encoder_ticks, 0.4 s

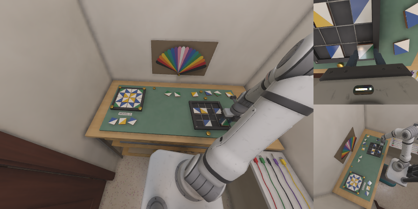R joints 33 23 125 0 32 -41, 412 -231 56, 0 0 -100, 14 -99 0, 47. Torso joints 467. Base. Camera -2 162 672, 61 10 -78, 16 -99 0
2428,2309,3467,2050,2417,1578,47,467,0,0,2048

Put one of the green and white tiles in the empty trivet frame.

2426,2317,3466,2050,2409,1579,37,467,0,0,2048
